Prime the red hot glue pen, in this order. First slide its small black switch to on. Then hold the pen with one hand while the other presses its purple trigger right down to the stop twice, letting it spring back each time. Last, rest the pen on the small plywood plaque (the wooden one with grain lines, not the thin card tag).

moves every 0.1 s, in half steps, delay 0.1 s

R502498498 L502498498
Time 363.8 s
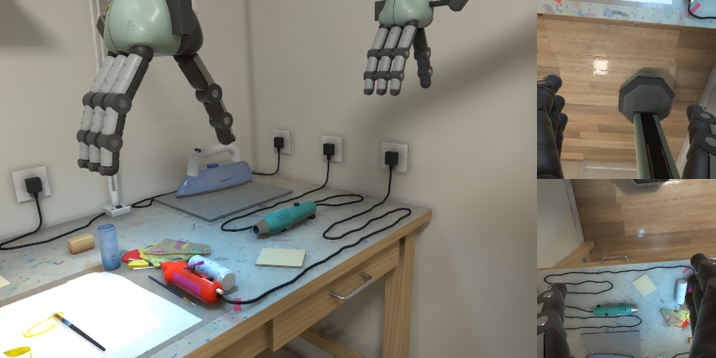C515 R557509428500600500429500430126t500425645i523574647m500574647r477574647e631436406 L474518353500600499571500571126t500576645i523426647m500426647r477426647e498441282

R500504500499494504500 L501506504502500500500t500496500i500504500m500504500r500504500
R495512503500486508500 L501516515504500503500t500493500i500507500m500507500r500507500
R490522508500478512500 L503528527505498503500t500490500i500510500m500510500r500510500
R487530512499472516500 L503536535507498506500t500489500i500511500m500511500r500511500
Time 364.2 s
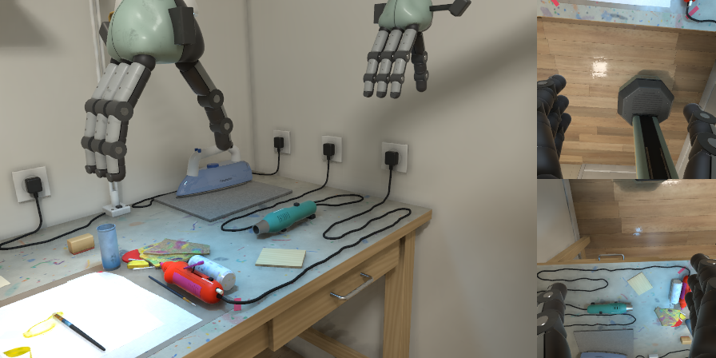C515 R556511428496600500434497425126t500425645i523574647m500574647r477574647e633437408 L474521356499600501570500571122t500571645i523431647m500431647r477431647e497442282

R487534514500468518500 L500540539509500506500t500490500i500511500m500511500r500511500
R487532514500466518500e527538540 L500542539511500506500t500492500i500511500m500511500r500511500
R485530511500466518500e522544543 L500542539511498506500t500494500i500511500m500511500r500511500
R485532511500466518500e522550545 L500542539509498506500t500494500i500511500m500511500r500511500
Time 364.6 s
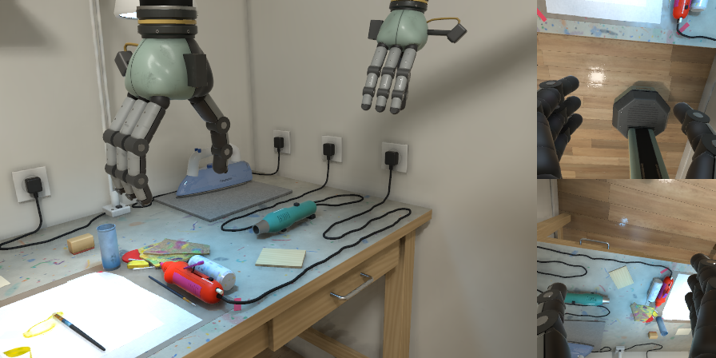C515 R552518432484599497455490411126t500425645i523574647m500574647r477574647e638443415 L474530365495600507570498571098t500560646i523445647m500445647r477445647e493447285

R485532513500468518500e518550540 L502540539509498506500t500494500i500511500m500511500r500511500
R487532516500468518500e516542530 L502540539511498506500t500492499i500511500m500511500r500511500
R485532513500468518500 L501542537511500506500t500491499i500511500m500512500r500512500
R485532511498468518500e511544529 L499542535509500506500t500491500i500505500m500505500r500505500
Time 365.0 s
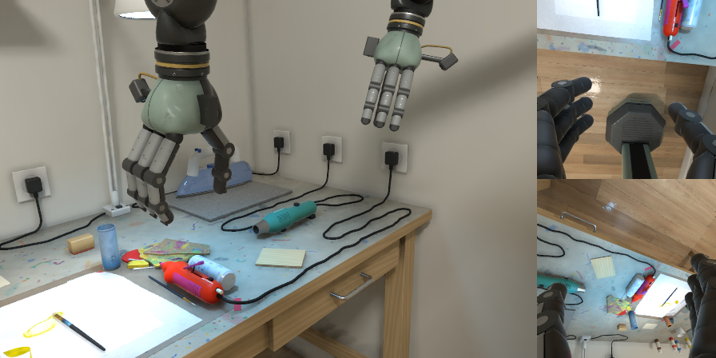C515 R549526435472596491480485403126t500425645i523574647m500574647r477574647e643453423 L473540374490599514569497572078t500553645i523457647m500457647r477457647e491452290

R485532511498466518500e508550530 L499540536509498506500t500490500i500505500m500505500r500505500
R485532513500468518500e505542524 L500540539511498506500t500490500i500504500m500503500r500503500
R485534513500468518500e502534519 L502542539511498506500t500490500
R483532513500466518500e497528516 L501542537509498506500t500498500i500503500m500504500r500504500
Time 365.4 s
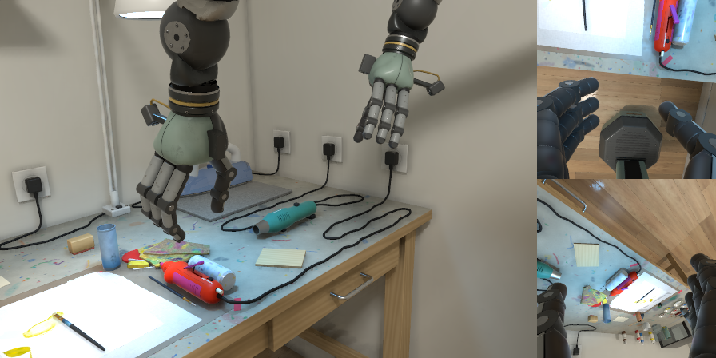C515 R545533438463591482507483402126t500425645i523574647m500574647r477574647e646462429 L473549383486597520569495573062t500543645i523463647m500463647r477463647e489457295

R483532513500466518500 L498542538509500506500t500487498i500509499m500509499r500509499
R485532513500468518500 L500540539511500506500t500498500i500501500m500501500r500501500
R485532513498468518500 L501540537511498506500t500495500i500501500m500501500r500501500
R484532511498468518500e480540518 L501540537509498506500t500501500i500496500m500496500r500496500
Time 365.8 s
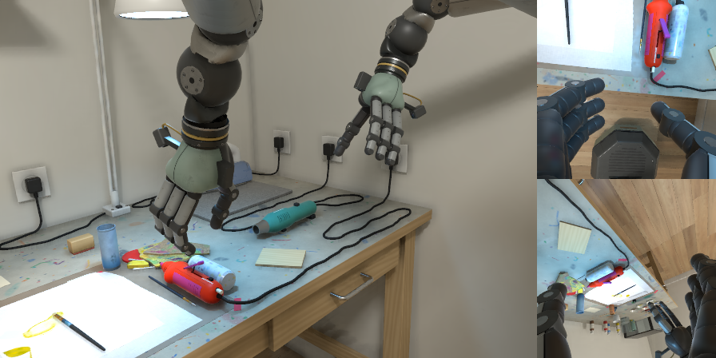C515 R541541441457585471535486407126t500425645i523574647m500574647r477574647e645468432 L472559392481594527568493573050t500536645i523468647m500468647r477468647e487463302

R484532511500468518500 L499540536509498504500
R485532513500468518500 L499542536509498506500t500501500
R484528511501472516500 L501542537511500506500
R488522508499478514500 L499540536511500506500
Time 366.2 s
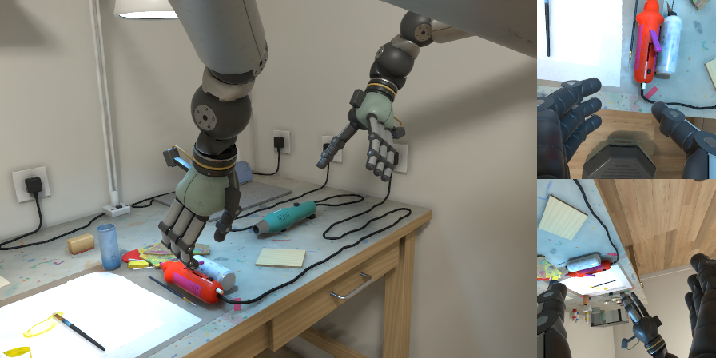C515 R537548444455579459558491419126t500425645i523574647m500574647r477574647e640475435 L472568401477592532568492573053t500536645i523465647m500465647r477465647e487469309

R493512503500486508500 L500536533509498506500
R498504500 L501528527507498504500e498540520
L501518515505500503500e494536511
R501498496500500500500
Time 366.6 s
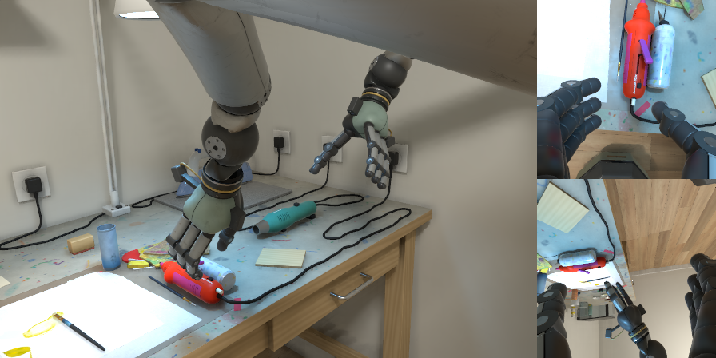C515 R535551445455577455565494425126t500425645i523574647m500574647r477574647e636478436 L472576409473589537567490573054t500537645i523465647m500465647r477465647e487477314

hold
R500498498
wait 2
R501496496
R499496494 L501496496
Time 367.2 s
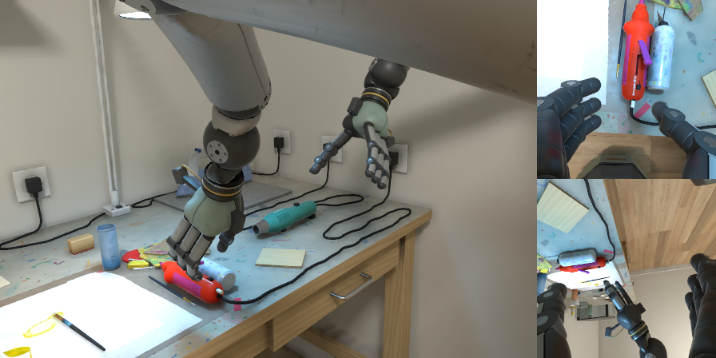C515 R535551445455577455566494425126t500425645i523574647m500574647r477574647e636478436 L471576409473589538568490573054t500537645i523465647m500465647r477465647e487479314

hold
R501496496 L501498496
hold
hold
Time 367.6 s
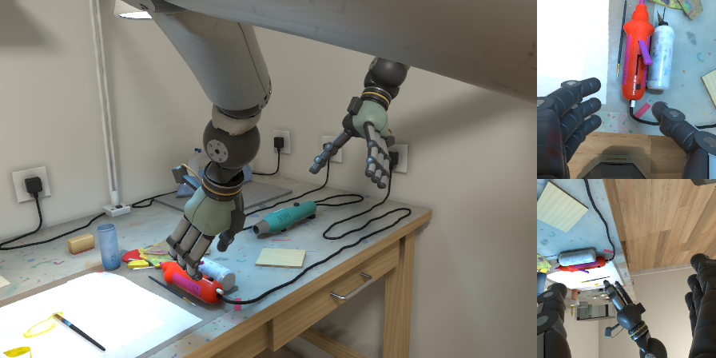C515 R535551445455577455565494425126t500425645i523574647m500574647r477574647e636478436 L471576409473589538568490573054t500537645i523465647m500465647r477465647e487478314

L487520502e491536504
L476540507500502500500e488556508
R498500498 L470548508500504498500e495548513
L474544509
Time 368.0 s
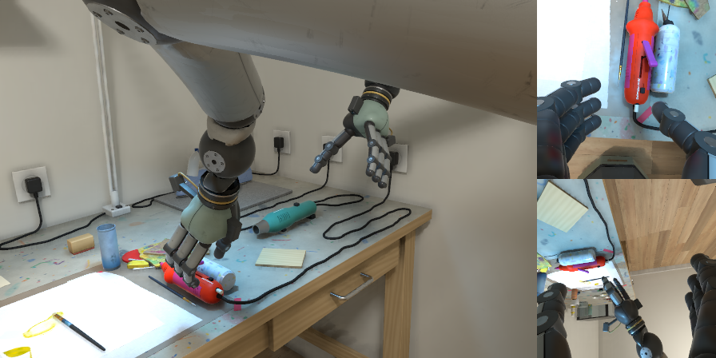C515 R535551445455577455565494425126t500425645i523574647m500574647r477574647e636478436 L469581410473589538568490573054t500537645i523465647m500465647r477465647e485484314

L485534505500502500500
L494522501
L498514500
L500512500
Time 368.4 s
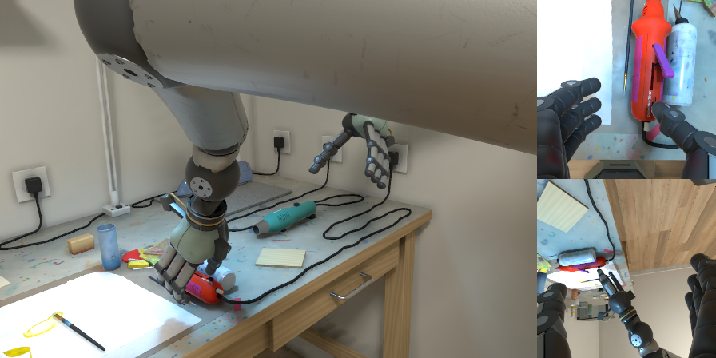C515 R535551445455577455565494425126t500425645i523574647m500574647r477574647e636478436 L465589411475589538569490571054t500537645i523465647m500465647r477465647e485490317

L498508500
L498506500
L496504501
L493502503
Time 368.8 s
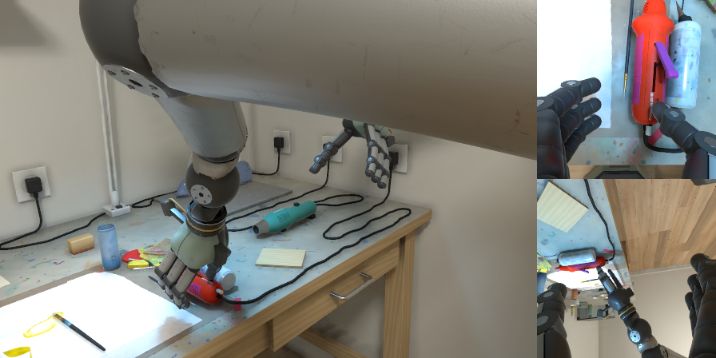C515 R535551445455577455565494425126t500425645i523574647m500574647r477574647e636478436 L465591412474589538569489571054t500537645i523465647m500465647r477465647e485491317

L493502503
L495502503
L496504501
L498502500
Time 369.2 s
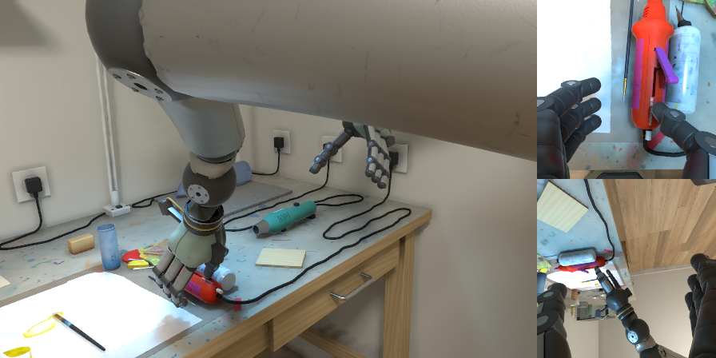C515 R535551445455577455565494425126t500425645i523574647m500574647r477574647e636478436 L463591413475589538569489571054t500537645i523465647m500465647r477465647e486492318

L498500498
L500494498
L503484496
L504474493500500502500
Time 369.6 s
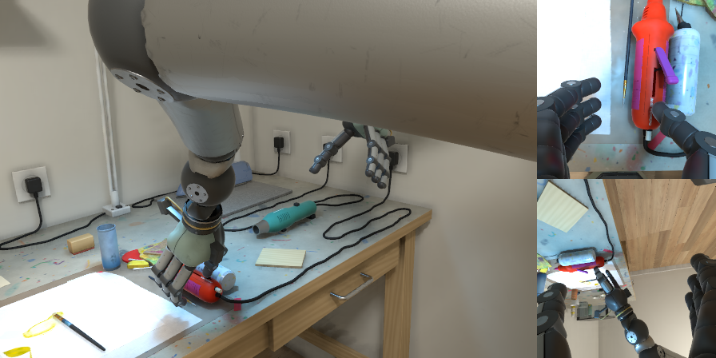C515 R535551445455577455565494425126t500425645i523574647m500574647r477574647e636478436 L463590413475589538569489571054t500537645i523465647m500465647r477465647e486492318

L506468493499500504500
L509470498498500508500
L514476511495500513500
L515484526493500515500
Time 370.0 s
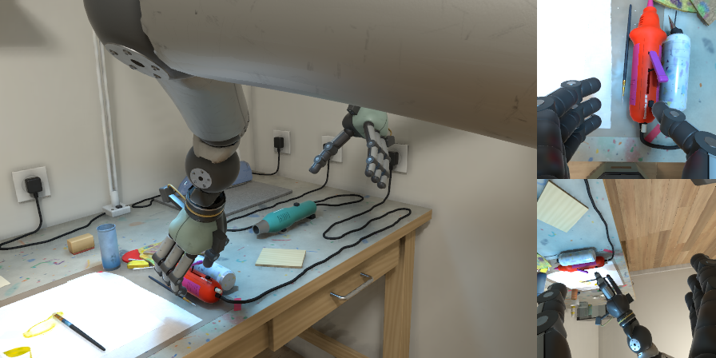C515 R535551445455577455565494425126t500425645i523574647m500574647r477574647e636478436 L464585413472588538570492571054t500537645i523465647m500465647r477465647e487488318

L512492531493500515500
L509498524494498511500e534518544
L506500511
L502500500500500502500
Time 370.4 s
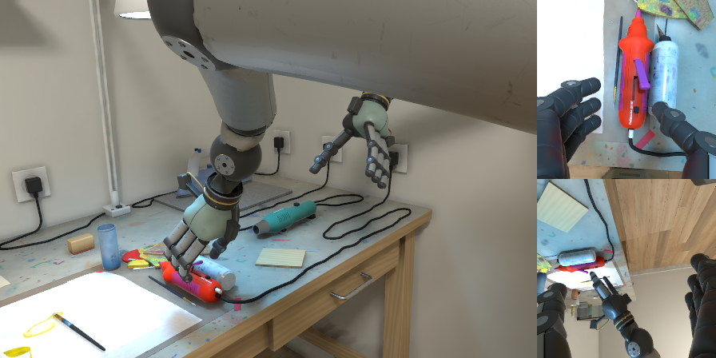C515 R535551445455577455565494425126t500425645i523574647m500574647r477574647e636478436 L466583419463587533570503571054t500537645i523465647m500465647r477465647e494488327

hold
hold
L495508503
L490518508
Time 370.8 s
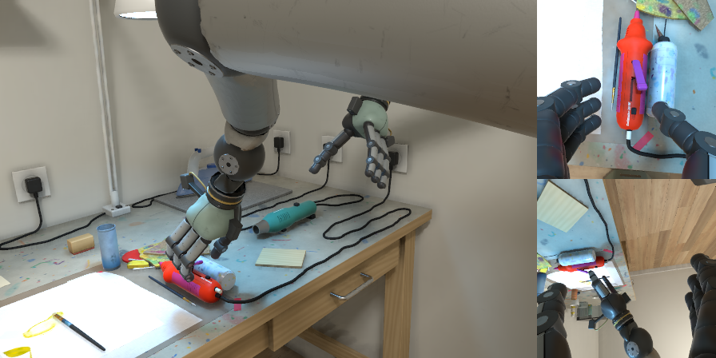C515 R535551445455577455565494425126t500425645i523574647m500574647r477574647e636478436 L466583419462587532570504571054t500537645i523465647m500465647r477465647e494489328

L488524508502502500500
L488522508e501534506
L491520506e501536504
L491516502e504530509
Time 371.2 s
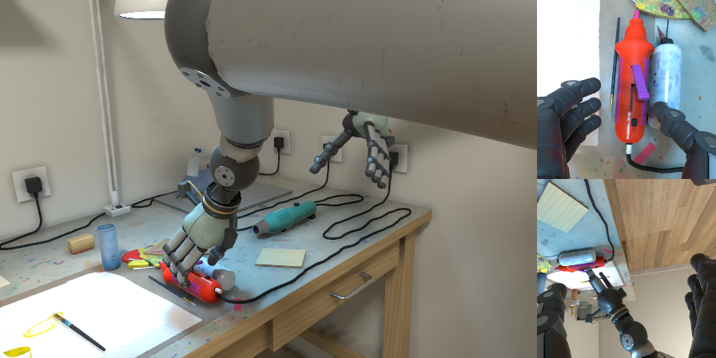C515 R535551445455577455565494425126t500425645i523574647m500574647r477574647e636478436 L464588422462587533570503571054t500537645i523465647m500465647r477465647e495494330

L495512503
L496510501
L496508501
L496508501
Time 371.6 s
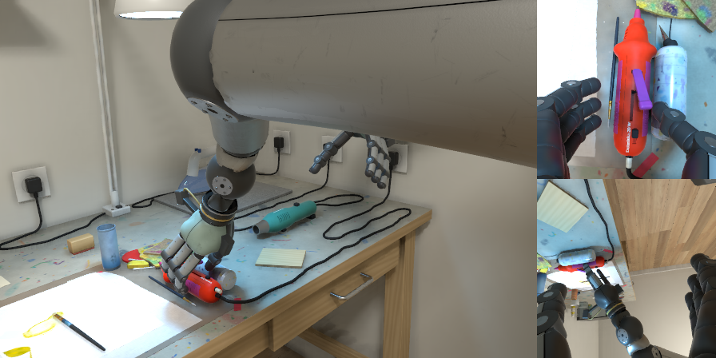C515 R535551445455577455565494425126t500425645i523574647m500574647r477574647e636478436 L463592423462586533571503571054t500537645i523465647m500465647r477465647e495498331

L496508501
L496508501
L496508501
L498508500
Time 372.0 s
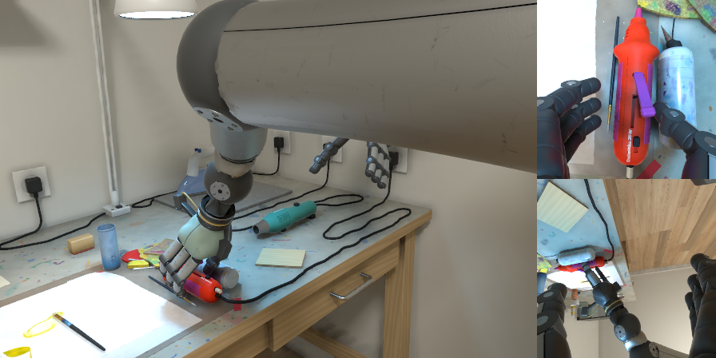C515 R535551445455577455565494425126t500425645i523574647m500574647r477574647e636478436 L461594424462586533570503571054t500537645i523465647m500465647r477465647e496500332

L498508500
L496506501
L496506501
L496506499
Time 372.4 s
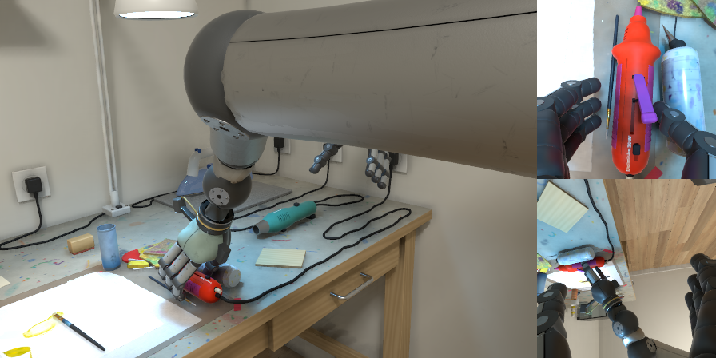C515 R535551445455577455565494425126t500425645i523574647m500574647r477574647e636478436 L461596425462586533571503571054t500537645i523465647m500465647r477465647e497502333

L498504498
hold
hold
hold
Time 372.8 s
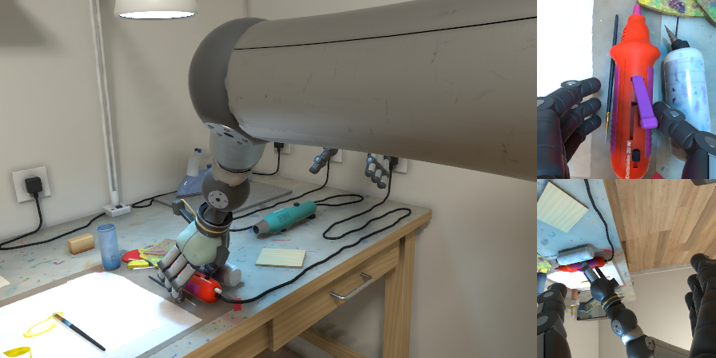C515 R535551445455577455565494425126t500425645i523574647m500574647r477574647e636478436 L460597425462586533570503571054t500537645i523465647m500465647r477465647e498503333

Lt500499500m500512501r500512501
Lm500518496r500518496
Lm500519496r500519496
Lt500483500m500518494r500518494
Lt500476498m500518493r500518493
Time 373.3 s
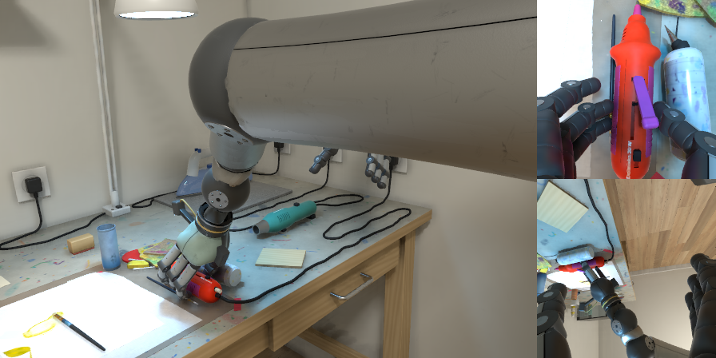C515 R535551445455577455565494425126t500425645i523574647m500574647r477574647e636478436 L460597425462586533570503571038t500537645i523465647m500480644r477481644e498503333

Lt500470492m500517492r500517492
Lr500517492
Lm500518493
hold
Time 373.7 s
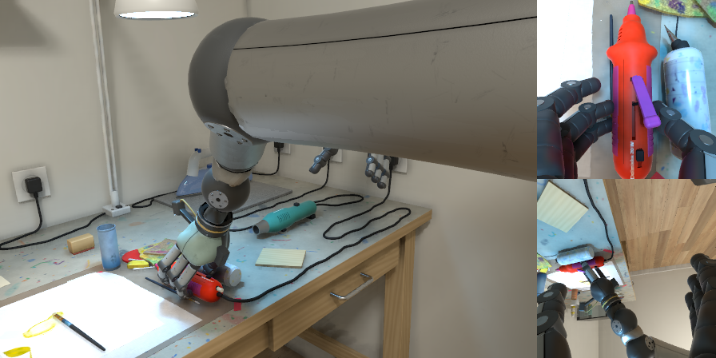C515 R535551445455577455565494425126t500425645i523574647m500574647r477574647e636478436 L460597425462586533571503571035t500534646i523465647m500481643r477482643e498503333

Lr500518492
hold
hold
L503486495
L505470495
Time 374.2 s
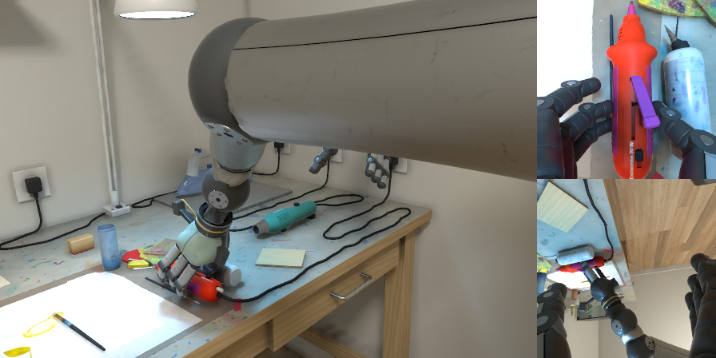C515 R535551445455577455565494425126t500425645i523574647m500574647r477574647e636478436 L460597425462586533571503571035t500533646i523465647m500480644r477482643e498503333

L506456493
L508450491
L508448491
L507448493
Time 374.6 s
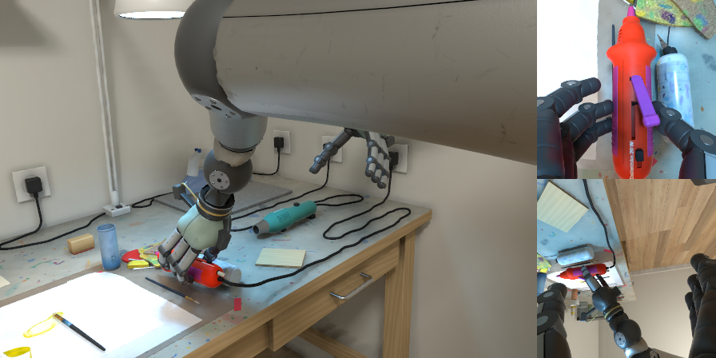C515 R535551445455577455565494425126t500425645i523574647m500574647r477574647e636478436 L462588424462586534571503571035t500533646i523465647m500480644r477482643e496497331

L507456493
L507466495
L503480495
hold
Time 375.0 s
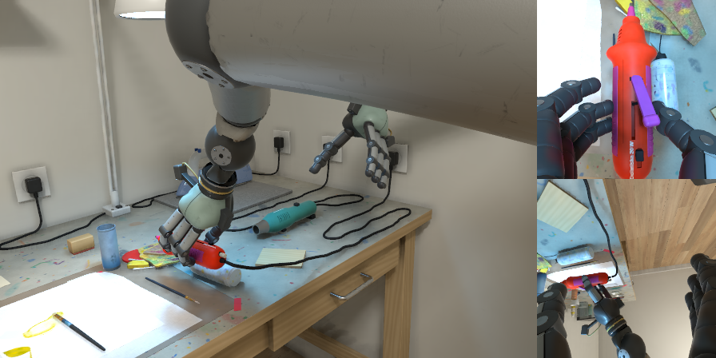C515 R535551445455577455565494425126t500425645i523574647m500574647r477574647e636478436 L463579424462586533570503571035t500533646i523465647m500480644r477482643e495491330

hold
L500498498
L502498498500502500500
L512496502500508500500
L522496511502518498500
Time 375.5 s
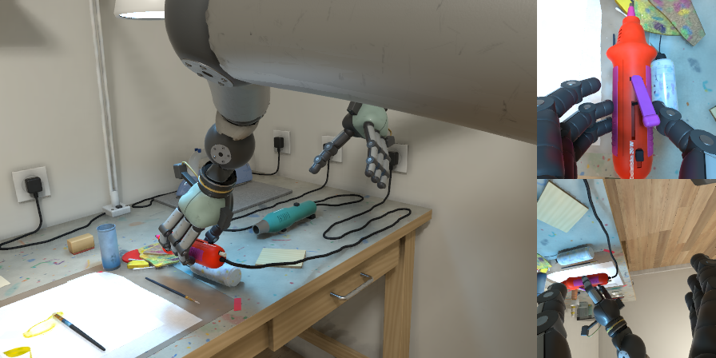C515 R535551445455577455565494425126t500425645i523574647m500574647r477574647e636478436 L463580424462586533571504571035t500533646i523465647m500480644r477482643e495490329

L531494517502526498500
L537494520502532498500
L541496520502534498500
L540496522502534500500
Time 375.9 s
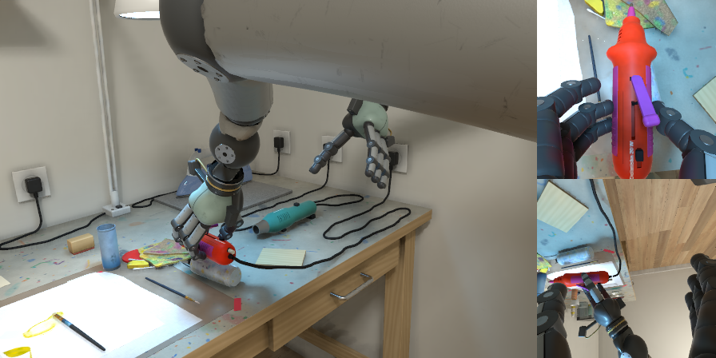C515 R535551445455577455565494425126t500425645i523574647m500574647r477574647e636478436 L470579428470586541583502556035t500533646i523465647m500480644r477482643e495489328

L540494522502534500500
R499498496 L540494522502532498500
R490504488 L540496522500534498500
R478512479 L540496522500534498500
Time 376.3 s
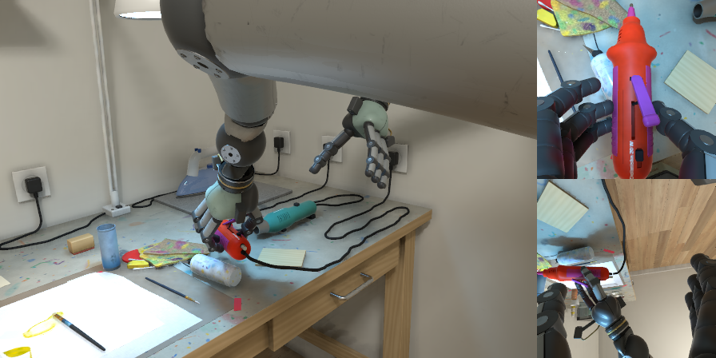C515 R535551445455577455565494425126t500425645i523574647m500574647r477574647e636478436 L478579434482586548594502533035t500533646i523465647m500480644r477482643e495489329

R467520471 L540496522502534498500
R462524466 L538496522502534498500
R460524467 L538496522502534498500
R459522471500500502500 L542494523502534498500
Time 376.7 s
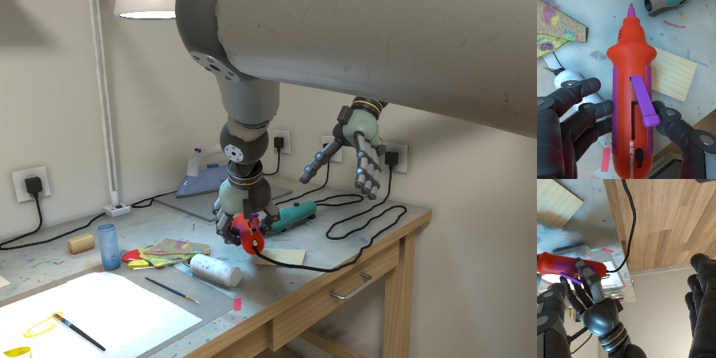C515 R529555440455577455566494425126t500425645i523574647m500574647r477574647e632480436 L487579440496586551600500508035t500533646i523465647m500480644r477482643e497490331

R463518480 L540494522502532498500
R470516488 L538496524502532498500
R473510493 L533496519502528500500
R478508496 L526496513502522500500
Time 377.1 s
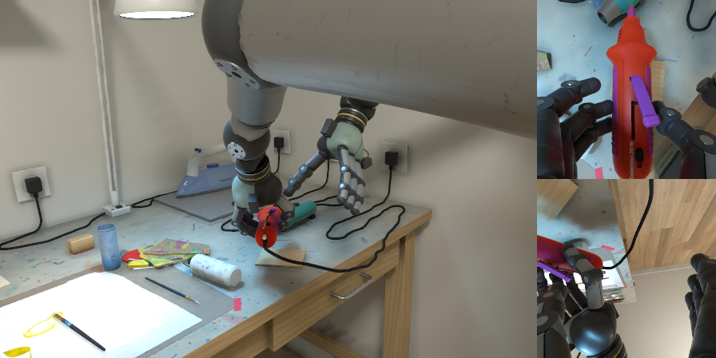C515 R521560435454576454566494425126t500425645i523574647m500574647r477574647e625484436 L496578446510585551598500482035t500533646i523465647m500480644r477482643e502492336

L513496505
R499500496 L504496499
L501496496500500500500
L501496496
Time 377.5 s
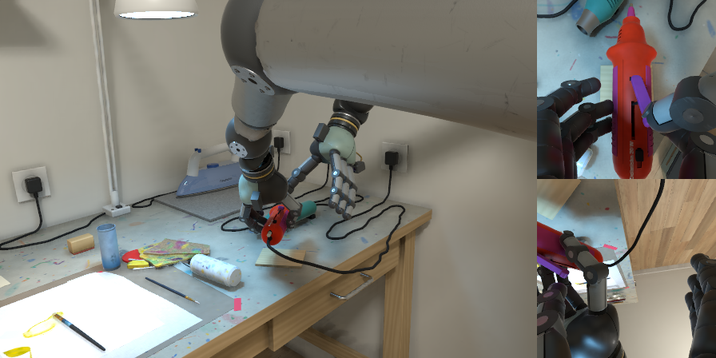C515 R518561435454576454566494425126t500425645i523574647m500574647r477574647e622485436 L500578449515585551596500472035t500533646i523465647m500480644r477482643e505493338

hold
hold
R502502500502500498500
R502506502504500499500
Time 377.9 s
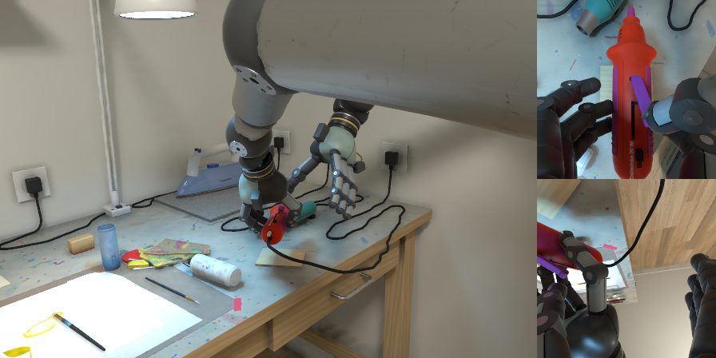C515 R518561435454576454566494425126t500425645i523574647m500574647r477574647e622485436 L500578449515585550596500472035t500533646i523465647m500480644r477482643e505493338

R498512498504500499500
R498518491
R496518489
R496516491
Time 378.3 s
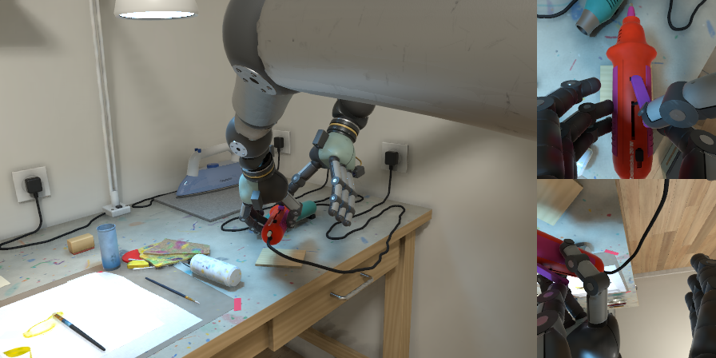C515 R517565435455578456566496425126t500425645i523574647m500574647r477574647e621486436 L500578449515585550596500472035t500533646i523465647m500480644r477482643e505493338

R498518491
R498518491
R498514491
R499512494
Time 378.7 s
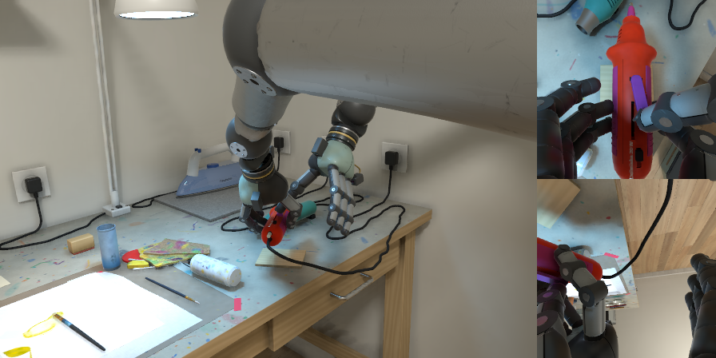C515 R516568434454578457566496425126t500424645i523574647m500574647r477574647e621488436 L500579449514585550596500472035t500533646i523465647m500480644r477482643e505493338

R499508494
R501506496
hold
hold
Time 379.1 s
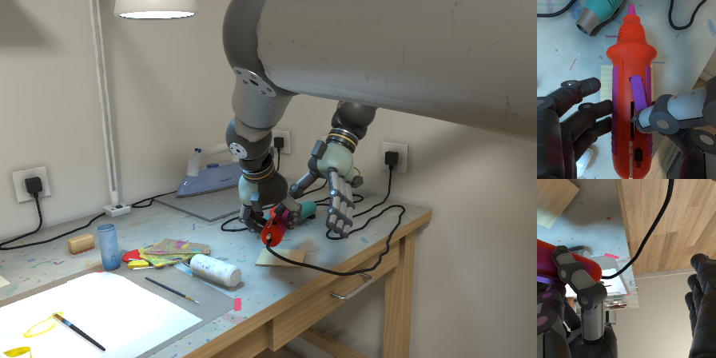C515 R516569434454578457565497424126t500424645i523574647m500574647r477574647e621488436 L500579449514585550596500472035t500533646i523465647m500480644r477481643e505494338

R504492499
R505480503
R507474506t500501501
R507472506
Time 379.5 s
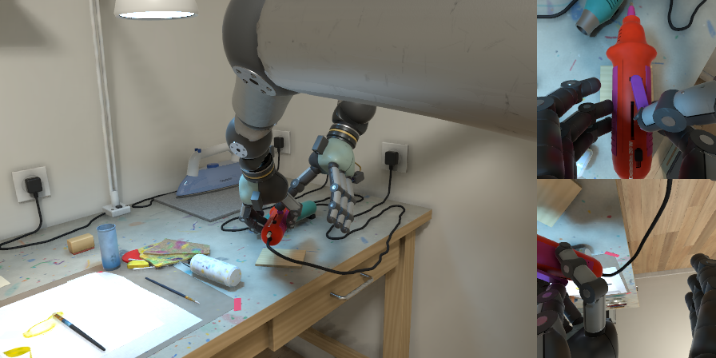C515 R517566435454578457565497424126t500424645i523574647m500574647r477574647e621487436 L500578449515585551596500472035t500533646i523465647m500480644r477481643e505493338

R505478505
R504484503
hold
R499498496
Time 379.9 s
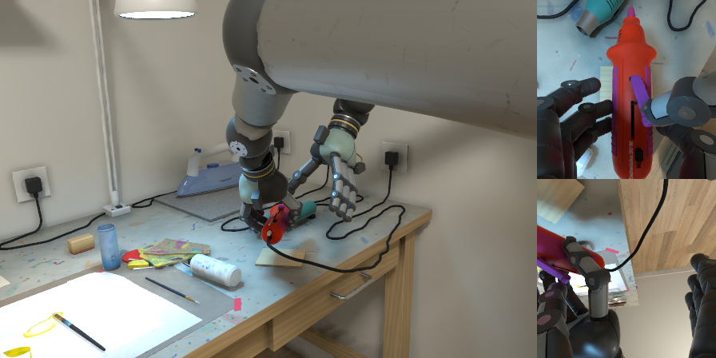C515 R518562436455578456566496425126t500424645i523574647m500574647r477574647e622485436 L500578449515585550596500472035t500533646i523465647m500480644r477482643e505493338

R497508493
R498514491
R498516491t500500499
R496516491e488508500
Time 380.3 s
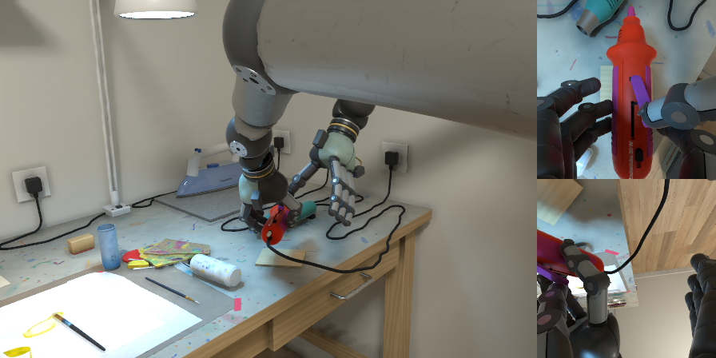C515 R517565435455578456566496425126t500424645i523574647m500574647r477574647e621486436 L500578449515585550596500472035t500533646i523465647m500480644r477482643e505493338

R496518489e484504497
R498518489e486512499
R498516491e484514499
R499512494
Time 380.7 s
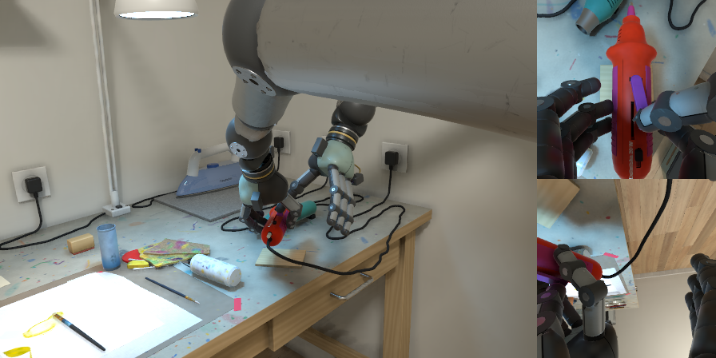C515 R516568434454578457566496425126t500424644i523574647m500574647r477574647e621487436 L500578449514585550596500472035t500533646i523465647m500480644r477482643e505493338

R501508494t500501501
hold
hold
R502492500t500502502
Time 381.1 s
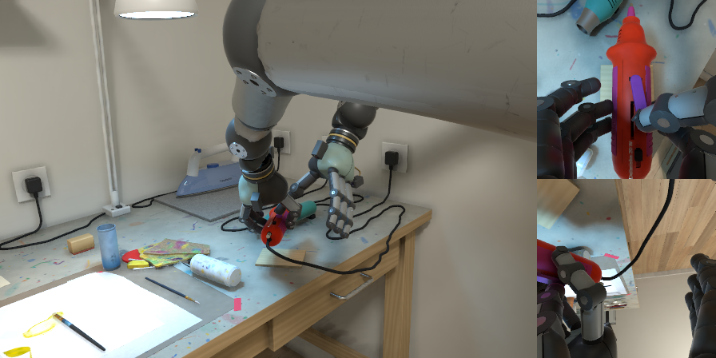C515 R516569434454578457565497424126t500423644i523574647m500574647r477574647e621487436 L500579449514585550596500472035t500533646i523465647m500480644r477481643e505494338

R505480503t500503501
R507470506
R509466508
R509464508
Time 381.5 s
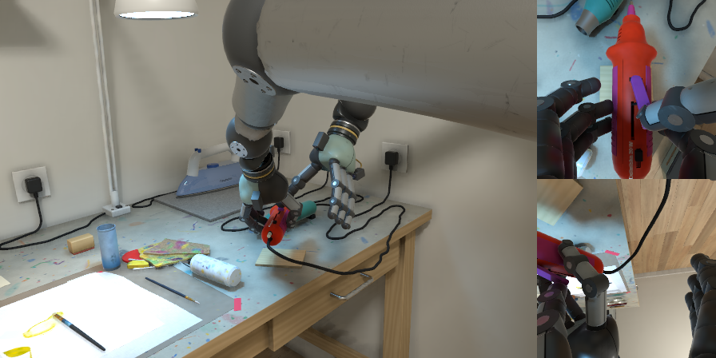C515 R517564435454578457565496424126t500425645i523574647m500574647r477574647e622485436 L500578449515585551596500472035t500533646i523465647m500480644r477482643e505493338

R511464508t500499500
R522472515
R539480520 L501500496
R556484526 L500508500
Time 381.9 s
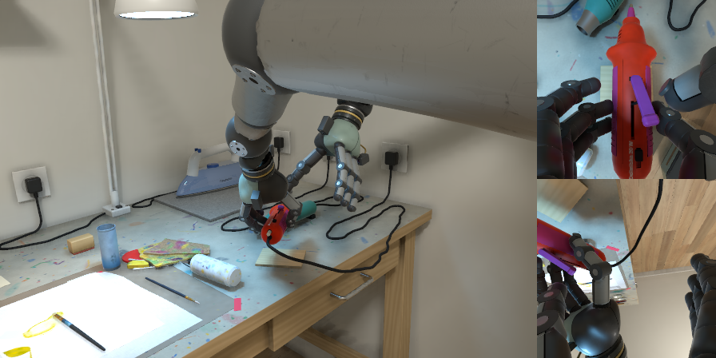C515 R521558439455578456566496425126t500424645i523574647m500574647r477574647e624482435 L500578449515585550596500472035t500533646i523465647m500480644r477482643e505493338

R565480531 L501520506498500500500
R571480535 L502530511
R567482534 L501536515
R560482528 L497540516500500500500
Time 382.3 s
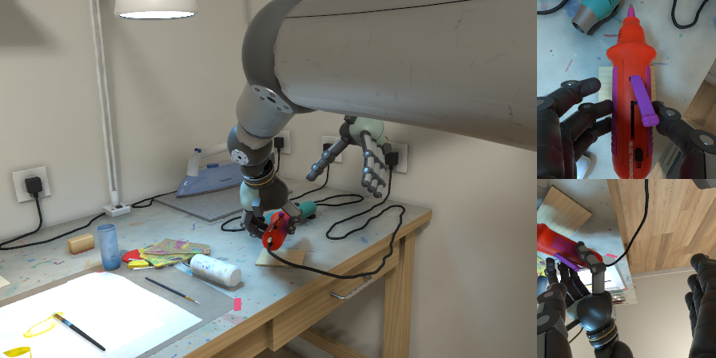C515 R536555447455578456565496424126t500424645i523574647m500574647r477574647e634480436 L500584451515586549596499472035t500533646i523465647m500480644r477482643e508498341

R543486519 L499538514
R525492509 L500532510
L501522506
L502508500
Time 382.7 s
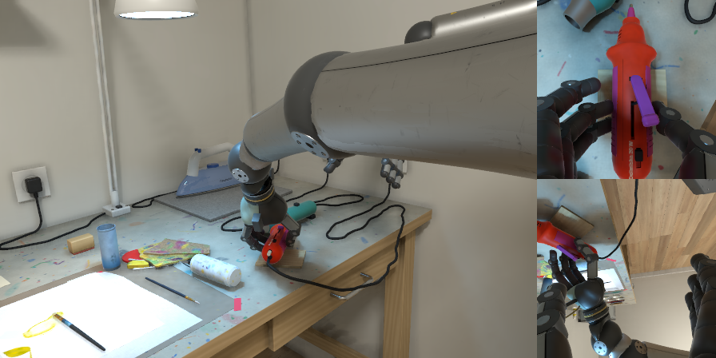C515 R544553451455578456565496425126t500424645i523574647m500574647r477574647e641478436 L500592455515586549596499472035t500533646i523465647m500480644r477482643e517509347

hold
L499496494
hold
hold
